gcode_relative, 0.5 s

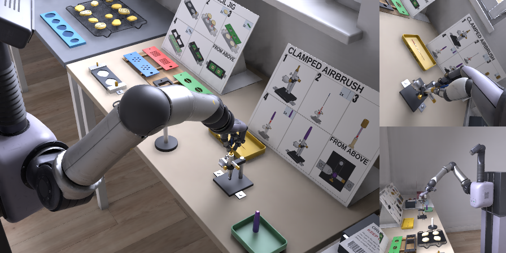R 514 -219 139, 0 -1 -100, 100 0 0, 0, tips 13 33 104, 20 44 105, 5 47 105, -8 35 48. Base. Camera -240 -892 972, 53 59 -61, 74 -68 -1

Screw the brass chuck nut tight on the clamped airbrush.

G91 G1 X-0.4 Y0.7 Z0.2 A0.3 B0.0 C-20.6 S0.0
M100 (ring) -1.0 0.9 -0.9
